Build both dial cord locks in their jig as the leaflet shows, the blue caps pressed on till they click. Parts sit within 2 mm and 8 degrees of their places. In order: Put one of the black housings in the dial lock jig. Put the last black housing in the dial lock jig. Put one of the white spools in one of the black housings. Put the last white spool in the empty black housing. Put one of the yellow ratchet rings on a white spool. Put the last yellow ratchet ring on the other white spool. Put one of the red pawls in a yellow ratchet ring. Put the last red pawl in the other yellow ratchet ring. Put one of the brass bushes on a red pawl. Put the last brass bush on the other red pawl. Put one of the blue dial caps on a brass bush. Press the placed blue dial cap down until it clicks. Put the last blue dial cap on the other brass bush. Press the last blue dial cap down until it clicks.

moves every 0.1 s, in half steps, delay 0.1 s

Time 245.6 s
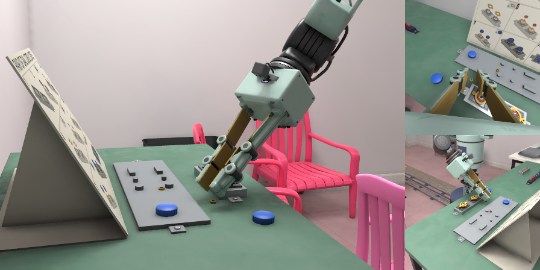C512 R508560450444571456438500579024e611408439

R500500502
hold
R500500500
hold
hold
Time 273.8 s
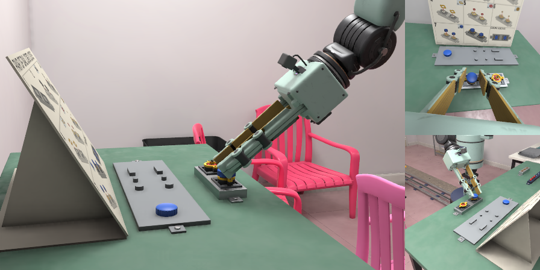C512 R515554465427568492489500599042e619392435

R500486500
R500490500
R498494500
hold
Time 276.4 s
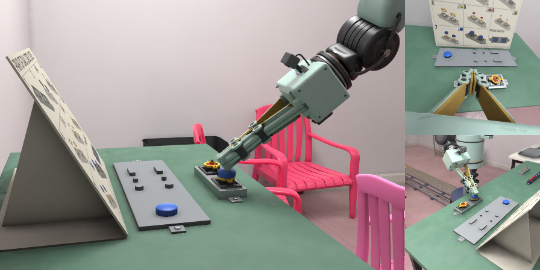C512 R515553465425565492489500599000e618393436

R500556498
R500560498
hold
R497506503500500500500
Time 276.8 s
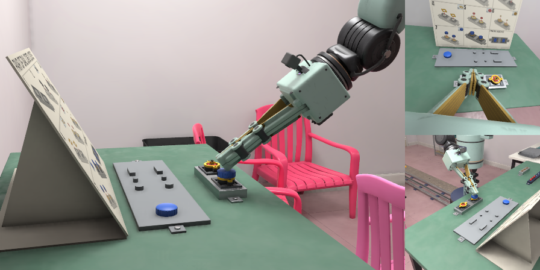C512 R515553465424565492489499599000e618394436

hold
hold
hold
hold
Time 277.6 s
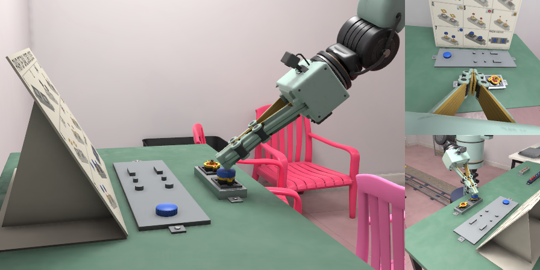C512 R515552465424565492489499599000e619392436

R482454476
R465466455
R450490438500498500540
R439508426500498500540
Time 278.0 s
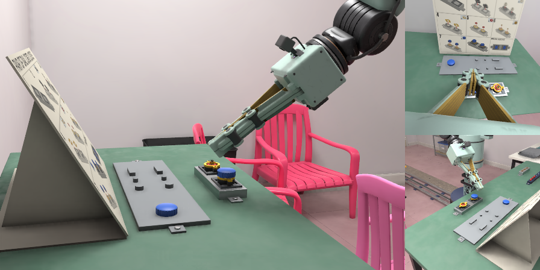C512 R508546457425565491488499599000e617387428

R438510420498498500540
R438512418498500500540
R440516422500500502528
R449522430500498502500
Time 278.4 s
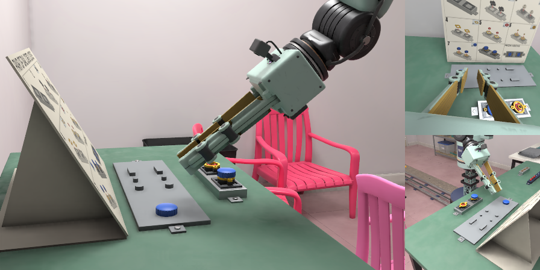C512 R495548440425565490487500599046e607390417

R458530444
R473538465
R487538480
R497526497
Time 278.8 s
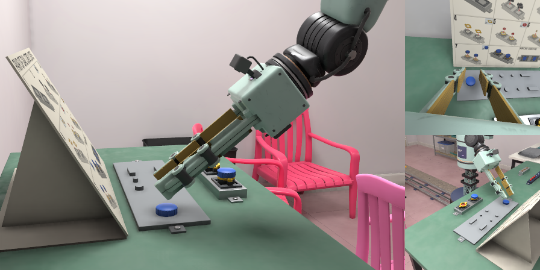C512 R489555431425565490487500599046e600396413

R500514500
R500508500
hold
R500502500
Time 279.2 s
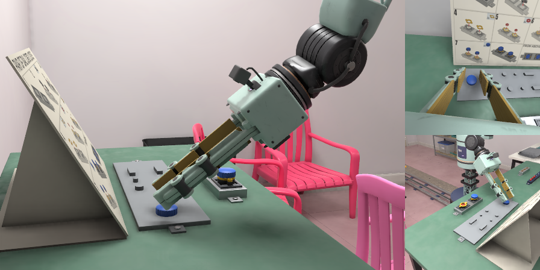C512 R489558431424565490487500599046e599398413

hold
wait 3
R502504501500500502497
R502506501
R502512501
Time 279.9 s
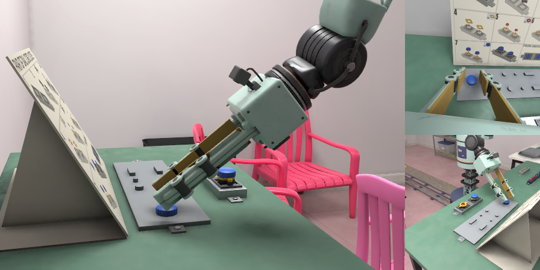C512 R489558431424564490487500599043e599398414

R500512500
R500512500
R500510500
hold
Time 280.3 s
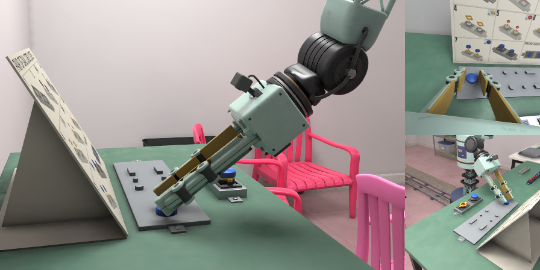C512 R489560431424564490487500599043e598400414

hold
hold
R500500500500500500460
R500500500500500500460
R500500500500500500460
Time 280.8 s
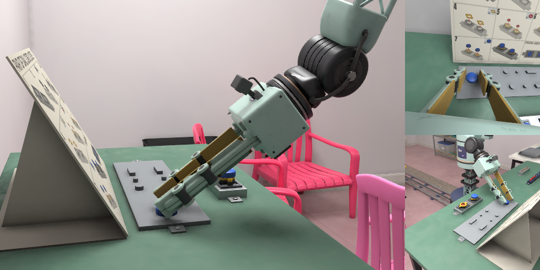C512 R489561431424564490487500599043e598400414

R500500500500500500460
hold
hold
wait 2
R500490500
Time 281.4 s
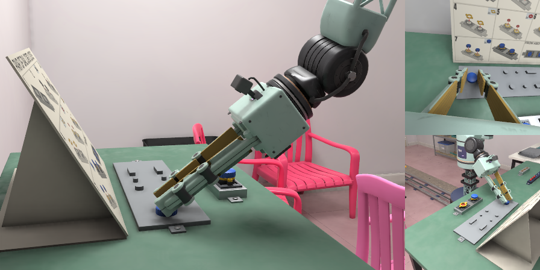C512 R489561431424564490487500599034e598400414

R500476502
R504454509
R507438523
R517444547
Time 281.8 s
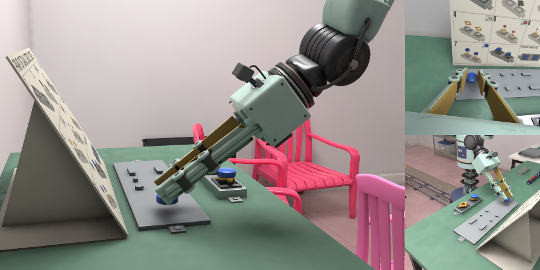C512 R490552434423564490487499599034e602394414

R527462572
R534482591498500500500
R536488600
R537492606500502500500
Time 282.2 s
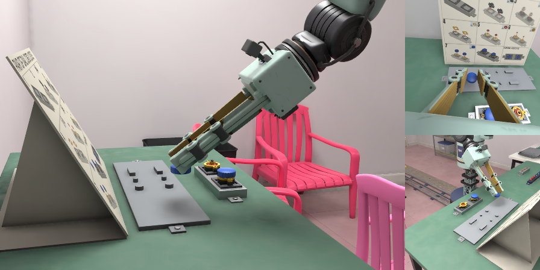C512 R496547451424564490487500599034e610391424

R537492606
R539492604502504500500
R539494604
R535500597
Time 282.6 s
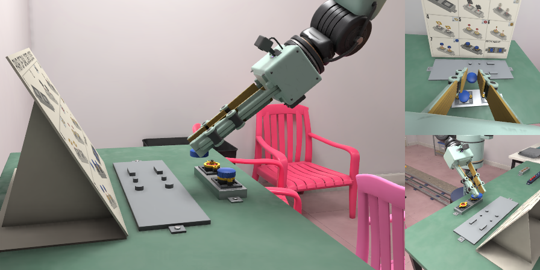C512 R504545473424564491488500599034e618394436

R530510585
R520526557500504502500
R511536530
R502532508
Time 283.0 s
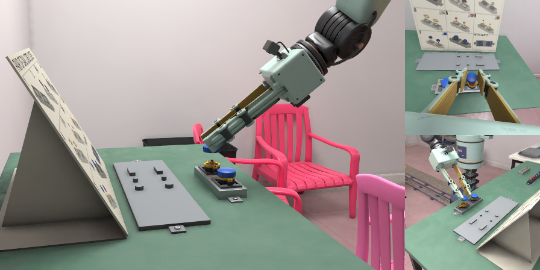C512 R509550486424564491489501599034e622400445

R500518502
R500510500
hold
R500504498
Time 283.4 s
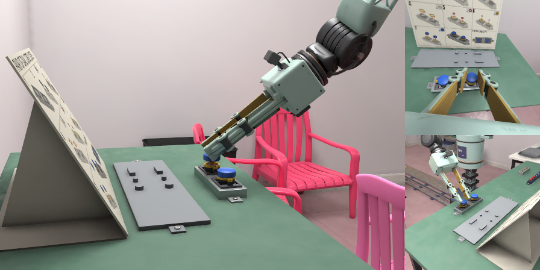C512 R509553487423564492490500599034e621402445

hold
hold
R500500500500498500500
hold
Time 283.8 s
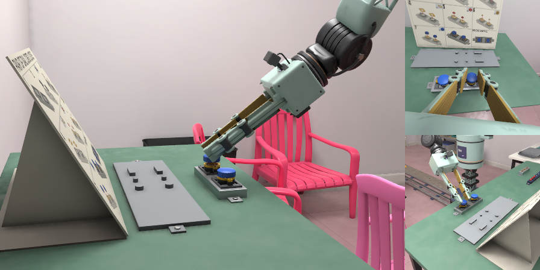C512 R509553486423564492489500599034e621402445

hold
hold
R500502500
R502506500502500501500
R502508500
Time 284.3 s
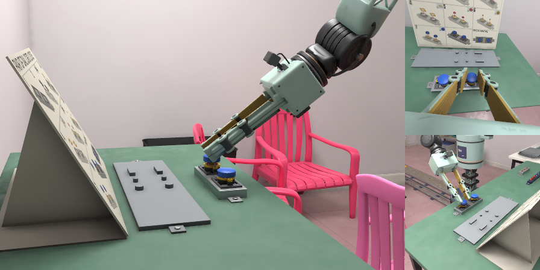C512 R509553486423564492489499599034e621402446

R500508500
hold
hold
hold
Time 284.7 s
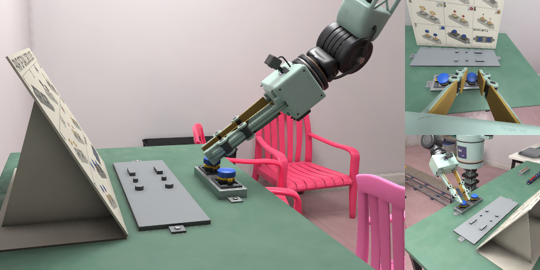C512 R509554486423563492489499599034e621403446

R500500500500500500510
R500500500500500500508
hold
hold
hold
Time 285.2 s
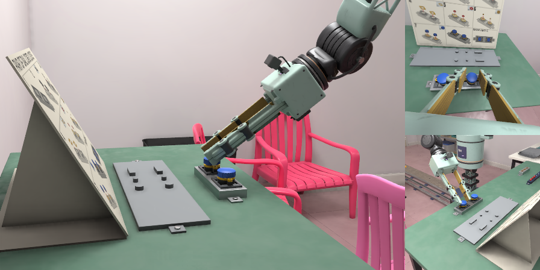C512 R509554486423563492489499599042e621403446

hold
R500496500
R500490500
R500486500
R500486500
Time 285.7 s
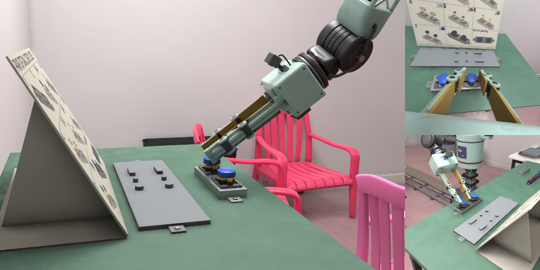C512 R509552486423563492489499599042e621401445

R498492499
R498496499
hold
R500498500500500500460
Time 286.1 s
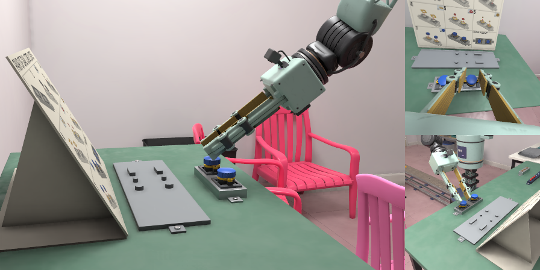C512 R509551486423564492489499599042e621401445

R500498500500500500460
R500500500500500500460
R500500500500500500460
hold
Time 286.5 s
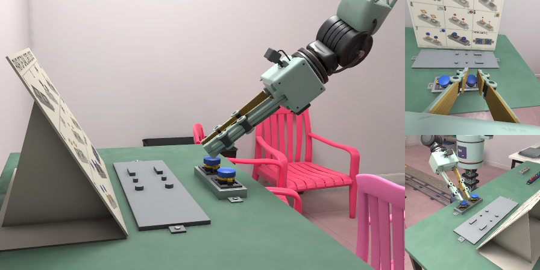C512 R509551486423564492489499599015e621400445

hold
hold
hold
R500502500
R500506500
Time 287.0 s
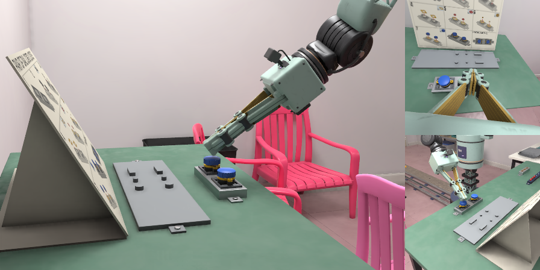C512 R509551486423564492489499599000e621400445

R500510500
R500514500
R500516500
R500520500
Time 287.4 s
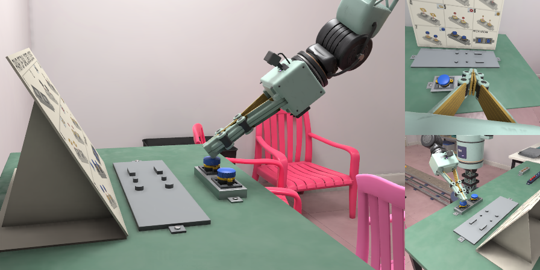C512 R509553486423563492489499599000e621402445

R500528500
R500534500
R500540498
R498546499
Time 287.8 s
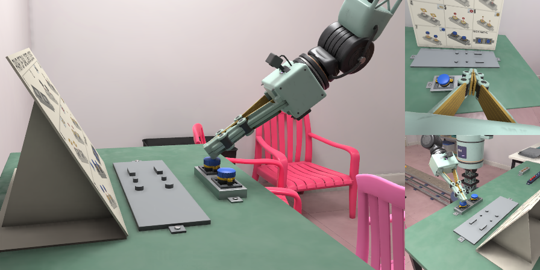C512 R509553486422562492489498599000e621403446

R498550499
R498552499
hold
R498552499
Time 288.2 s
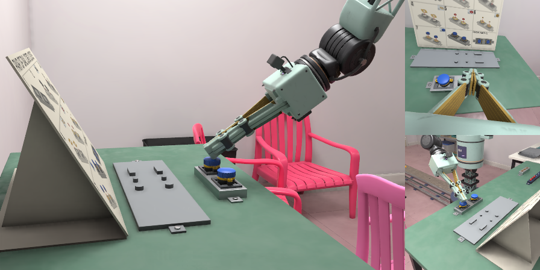C512 R509553486421561492489498599000e621404447

hold
hold
R498554499
R498558499
R498560499
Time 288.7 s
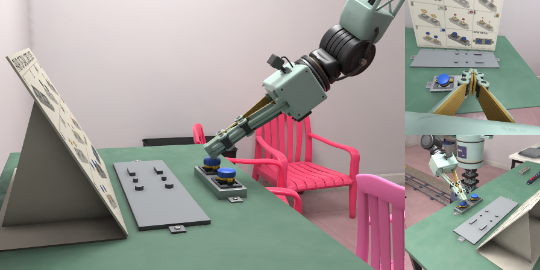C512 R509553486421561492489498599000e621404447

R497506503500500500500
hold
hold
hold
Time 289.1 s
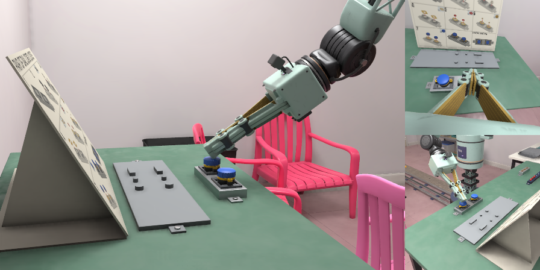C512 R509553487421561492489499599000e621403447

hold
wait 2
R499500502
R498488500
R500468500
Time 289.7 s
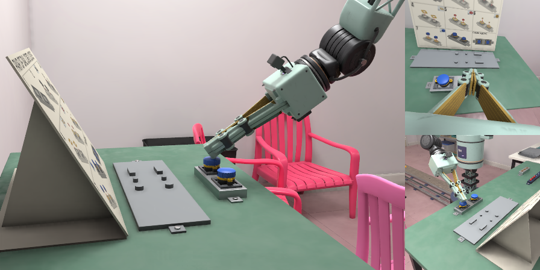C512 R509553487421561492489499599000e621403446

R503446495
R511432487
R517426477500500498540
R525432467500500498540
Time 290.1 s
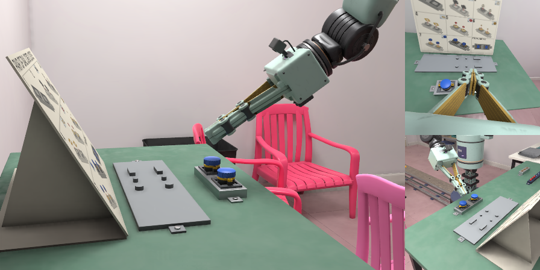C512 R510541485421561492489498599000e625391442

R526442463500498500540
R523456468498498500540
R517468475498498500540
R511482485498498499540
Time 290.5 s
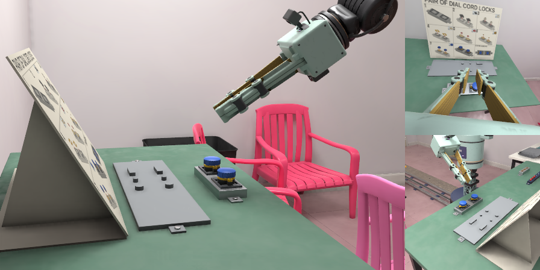C512 R516530478421561493490498599038e630381436

R506492490498498499540
R503498495500498500540
hold
hold
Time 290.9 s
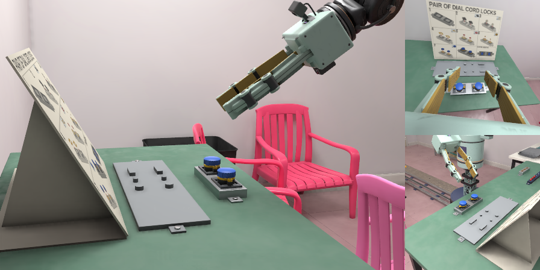C512 R517528476421561492489498599096e631379435

R500500500
hold
hold
hold
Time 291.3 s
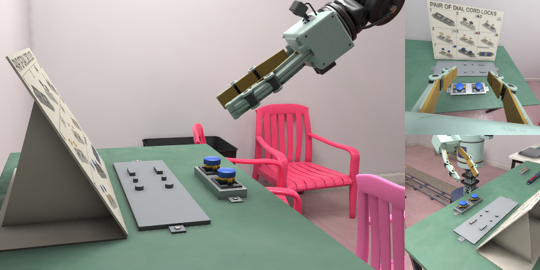C512 R517528476421561492489498599100e631379435

hold
hold
hold
hold
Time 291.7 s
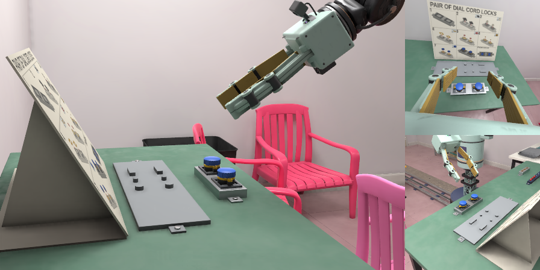C512 R517528476421561492489498599100e631379435

hold
hold
hold
hold
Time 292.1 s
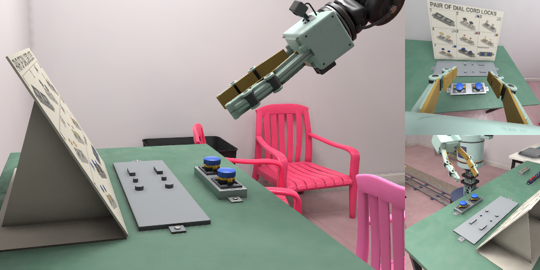C512 R517528476421561492489498599100e631379435

done
